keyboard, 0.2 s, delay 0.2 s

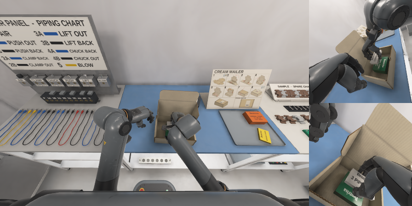R 112 541 304, -4 100 2, 8 -2 100, 43, tips 17 16 124, 26 75 124, 6 76 124, -15 76 121. L -40 463 273, 16 98 14, -74 21 -64, 21, tips 17 -28 124, 25 -65 125, 6 -66 125, -14 -66 121. Base. Head 0 49. Camera 1515, 0 75 66, 100 0 0

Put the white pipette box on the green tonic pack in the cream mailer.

R> d1 f11 w6 x15 L> x1
